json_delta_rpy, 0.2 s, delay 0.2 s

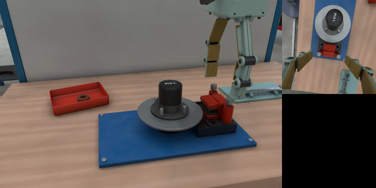R 653 -596 133, 0 1 -100, 100 0 0, 130. Camera 144 -305 372, 89 -14 -44, -16 -99 -3

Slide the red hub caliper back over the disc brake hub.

{"arm": {"position": {"x": -0.5, "y": 0.4, "z": -9.4}}}
